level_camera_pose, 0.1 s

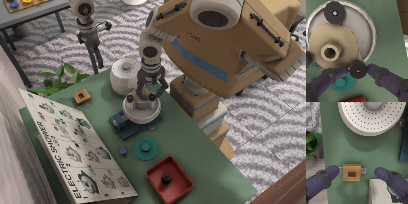R -221 644 678, 0 100 0, 55 0 -83, 50, tips 0 -34 146, 0 33 147. L -6 676 528, 1 100 0, 96 0 29, 24, tips 0 21 146, 0 -20 146. Base. Camera 831, 0 80 60, 100 0 0
R445661419500600500555500417050t500500500i500500500 L499669382501600500596500529024t500500500i500500500 B500500500

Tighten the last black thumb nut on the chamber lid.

L499669382501600500596500529027t500501499i500498500
